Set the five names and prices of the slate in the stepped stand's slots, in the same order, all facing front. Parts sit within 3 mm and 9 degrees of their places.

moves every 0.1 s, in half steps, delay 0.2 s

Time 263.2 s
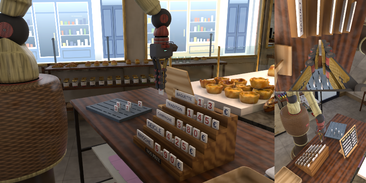C515 R528564496499600501417500444005e450425483

R574476412500504498500
R574476412500506498500
R574476412498506500500
R572474414498506500500
R572478414
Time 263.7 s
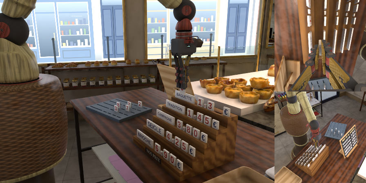C515 R545559476499600501415500447005e457429475

R574480412498504498500
R571488416498504498500
R565494421498504498500
R547514440
R527538464
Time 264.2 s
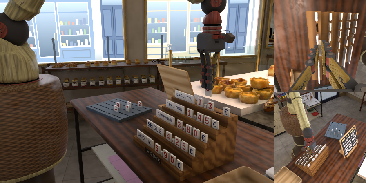C515 R566556452499600501413499451005e470443462

R509554487
R500548498500502498500
R496528502
R496508502
R496498500
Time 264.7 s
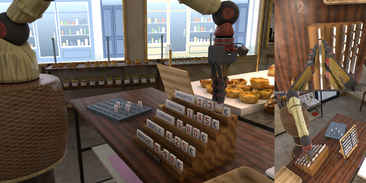C515 R571566447499600501412500452005e475452459

hold
hold
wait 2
R496496504
R494494503
R494494503
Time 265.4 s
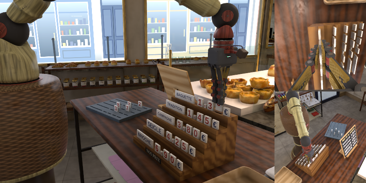C515 R571567447500600501412500452005e475452459

hold
hold
hold
R496498500
R496500500
R496504500
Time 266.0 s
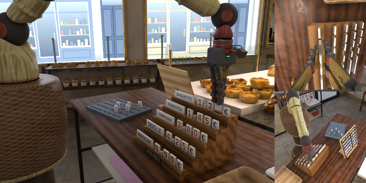C515 R570567448500600501412500452005e475451460

R498506500
R496508500
R496508500
R496508500
R496508502
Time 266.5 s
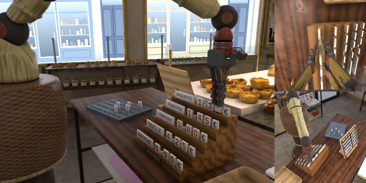C515 R570569447500600501412500452005e476453459

R496508502
R496508500
R496506500
hold
hold
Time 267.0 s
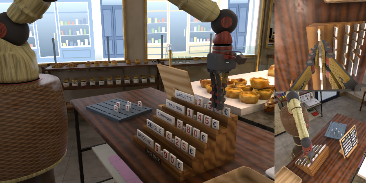C515 R570572447500600501412500452005e476454459

hold
R496496500500500500540
R496496500500500500540
R496496500498500500540
R496496502498500500540
R498496502500500500540
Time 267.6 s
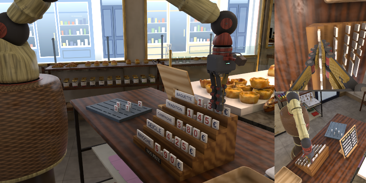C515 R570572447500600500412500452009e477454459

R498496502500500500540
R498496500500500498540
R496496502500500498540
R496494500500500500540
R496496500500500500540
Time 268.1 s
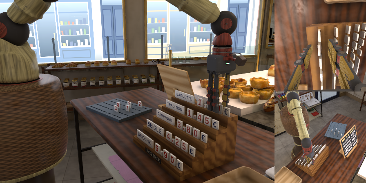C515 R570572447500600500412500452051e476454459

R498496500500500500540
R496496502500500500540
R496494502500500500540
R496496502500500500540
R496496500500500500536
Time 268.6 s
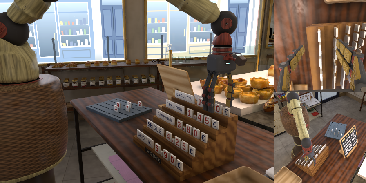C515 R570572447500600500412500452096e477454459

hold
hold
hold
hold
hold
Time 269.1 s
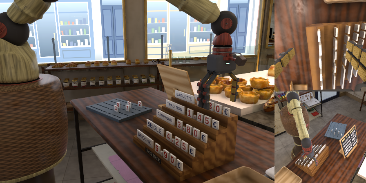C515 R570572447500600500412500452132e477454459

R496492502
R496480502
R494460501
R488438499500504498500
R472430498500510500500
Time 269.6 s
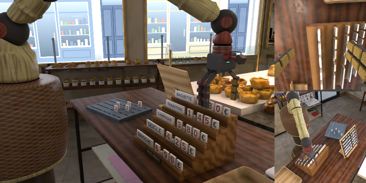C515 R570569447500600500412500452132e476452460

R448440494500522500500
R432460492500532500500
R428472492500538500500
R434474492502538502500
R440478493502538502500
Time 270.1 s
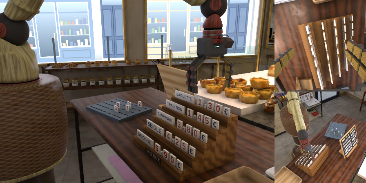C515 R560558446501600500405501468132e468440460

R442480493500538502500
R444480495500538502500
R444478495500538502500
R446480495500538500500
R446480493500538500500
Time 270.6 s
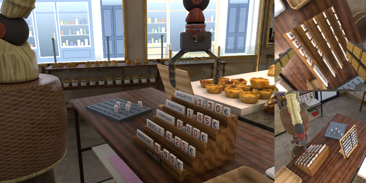C515 R544553444500600500400500505132e455427459

R446482493500538502500
R446480493502538502500
R448480496502538502500
R448480496500538500500
R446482495500538502500
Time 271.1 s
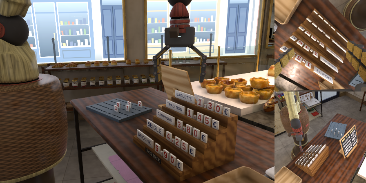C515 R531548443501600500408500538132e445420459

R444480495500538502500
R442478493500538502500
R440478493500538500500
R438478493500538500500
R436478495500538500500
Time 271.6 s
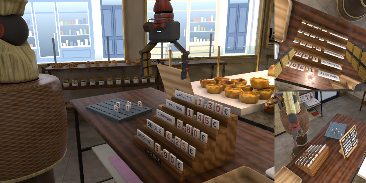C515 R518544441501600500426501567132e434413460

R432476494500538502500
R432476494502534502500
R446480493502524502500
R464488497500514502500
R482494498500506502500
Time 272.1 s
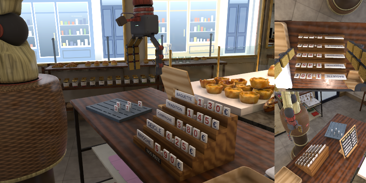C515 R503539440501600500449500586132e421406461

hold
hold
R498496500
hold
hold
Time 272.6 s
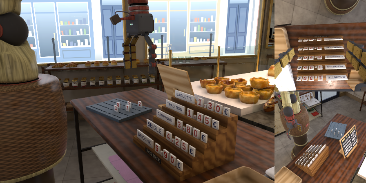C515 R501539439500600500452500587132e420406461

hold
hold
hold
hold
hold
hold
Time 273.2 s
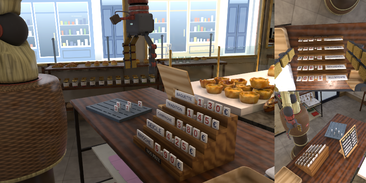C515 R501539439500600500451500587132e420406461

hold
hold
hold
hold
hold
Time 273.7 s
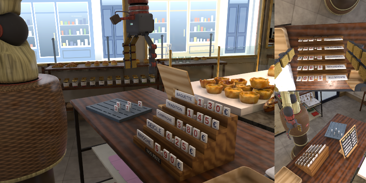C515 R501539439500600500451500587132e420406461

done
